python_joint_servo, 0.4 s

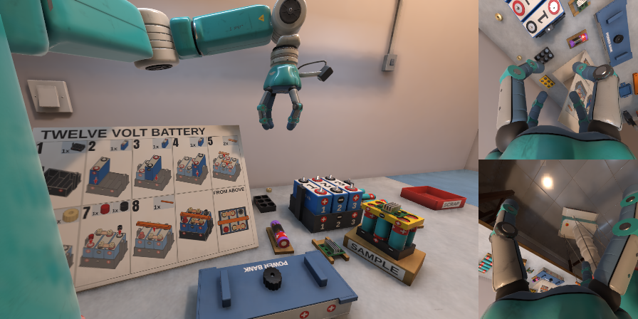R joints 98 98 -80 122 112 -91 -100, 350 -375 283, -1 0 -100, -82 58 0, 126, tips 0 -75 122, 96 0 108, 0 74 123, -98 0 106. L joints 89 65 -68 92 -79 98 -63, 494 286 268, 0 0 -100, -36 -93 0, 60, tips 0 37 123, 36 0 123, 0 -36 123, -36 0 123. Torso joints 439. Base. Head 46 14. Camera 143 67 282, 67 70 -25, 72 -70 0
right.servo_j([1.715, 1.703, -1.401, 2.138, 1.962, -1.592, -1.738])
right.gripper.move(0.126)
right.move_thumb(0.000, -0.075, 0.122)
right.move_index(0.096, 0.000, 0.108)
right.move_middle(0.000, 0.074, 0.123)
right.move_ring(-0.098, 0.000, 0.106)
left.servo_j([1.555, 1.127, -1.189, 1.609, -1.376, 1.706, -1.103])
left.gripper.move(0.060)
left.move_thumb(0.000, 0.037, 0.123)
left.move_index(0.036, 0.000, 0.123)
left.move_middle(0.000, -0.036, 0.123)
left.move_ring(-0.036, 0.000, 0.123)
torso.move(0.439)
base.move(0.000, 0.000, 0.000)
head.move(0.800, 0.249)

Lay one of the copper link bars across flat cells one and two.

right.servo_j([1.715, 1.705, -1.401, 2.138, 1.962, -1.592, -1.739])
right.move_index(0.098, 0.000, 0.106)
right.move_middle(0.000, 0.076, 0.122)
left.servo_j([1.555, 1.127, -1.189, 1.610, -1.375, 1.706, -1.102])
left.move_index(0.037, 0.000, 0.123)
left.move_middle(0.000, -0.037, 0.123)
left.move_ring(-0.037, 0.000, 0.123)
base.move(0.000, -0.002, 0.045)
